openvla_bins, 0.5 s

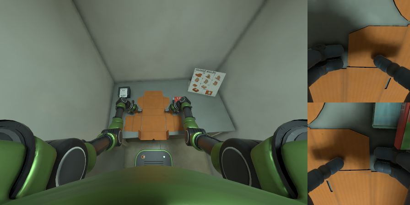R 176 106 1047, -7 50 87, 100 3 6, 43, tips 0 -30 130, 12 30 131, -12 29 131. L -181 108 1046, 7 49 87, 100 -4 -6, 43, tips 0 30 129, 12 -29 131, -12 -29 130. Base. Head 0 60. Camera 1744, 0 -50 -87

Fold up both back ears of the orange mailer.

119 128 128 128 128 128 87 128 128 128 128 127 127 128 128 128 137 128 128 128 128 128 86 128 128 128 128 128 128 128 129 128 128 128 128 128 128
